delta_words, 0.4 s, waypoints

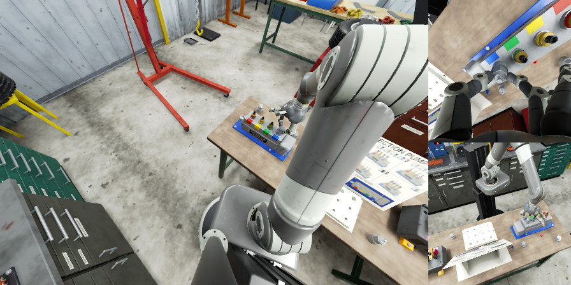R 374 637 449, 0 100 0, -15 0 99, 25, tips 0 -25 175, 30 121 160, 0 23 177, -30 120 160. Base. Camera 820, 0 87 49, 100 0 0

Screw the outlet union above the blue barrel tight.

R left 1 cw 6 close 15t500527488i500488509m500461480r500487509 B500500501
